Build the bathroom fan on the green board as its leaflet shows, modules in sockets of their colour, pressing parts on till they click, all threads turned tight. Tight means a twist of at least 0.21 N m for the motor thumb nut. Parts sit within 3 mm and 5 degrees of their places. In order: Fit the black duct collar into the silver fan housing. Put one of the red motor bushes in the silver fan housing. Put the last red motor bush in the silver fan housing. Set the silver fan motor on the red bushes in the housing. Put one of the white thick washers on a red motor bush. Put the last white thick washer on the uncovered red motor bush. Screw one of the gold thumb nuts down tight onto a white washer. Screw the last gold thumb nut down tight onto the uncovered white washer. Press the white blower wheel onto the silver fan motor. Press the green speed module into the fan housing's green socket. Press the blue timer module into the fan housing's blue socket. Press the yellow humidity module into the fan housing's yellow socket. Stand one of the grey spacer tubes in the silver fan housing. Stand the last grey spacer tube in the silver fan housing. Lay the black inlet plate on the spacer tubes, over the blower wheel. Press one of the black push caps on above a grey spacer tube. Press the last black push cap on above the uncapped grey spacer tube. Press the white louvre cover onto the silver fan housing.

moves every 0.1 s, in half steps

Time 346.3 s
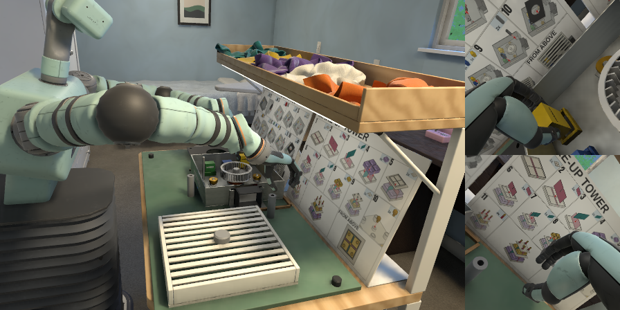C522 R537595436523597507593476527033t513517604i517562605m504562605e461535370 L516614525500600501404500472028t512481604i515441605m503441605e435571567

L501498497499504503500
L499500498499504503500
L498502501
L498506501500502500500
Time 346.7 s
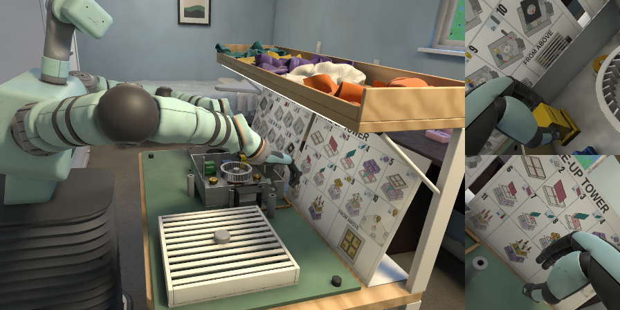C522 R537595436523597507593476527033t513517604i517562605m504562605e461535370 L516615525498600500403499474028t511481604i515441605m503441605e436572567

L498508501
L496506502
L496506500
L497508499
